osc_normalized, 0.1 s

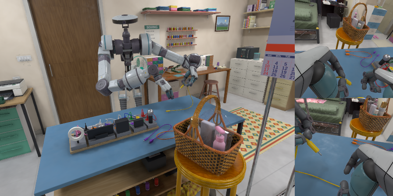R 628 272 116, -14 37 -92, 99 8 -12, 9, tips 24 38 133, 26 79 135, 9 54 93. L 631 377 207, 1 -65 -76, -96 -22 17, 0, tips 24 -50 134, 27 -71 136, 9 -54 85. Base. Camera 1792 -116 576, -92 16 -35, 19 98 -4

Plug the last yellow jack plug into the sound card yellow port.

[-0.016, -0.053, -0.088, -0.162, -0.057, 0.000, 0.86, 0.000, 0.000, 0.000, 0.000, 0.000, 0.000, 0.000, 0.000, 0.000, 0.000, 0.000, 0.000, 0.000, 0.000, 0.000, 1.00, 0.000, 0.000, 0.000, 0.000, 0.000, 0.000, 0.000, 0.000, 0.000, 0.000, 0.000, 0.000]
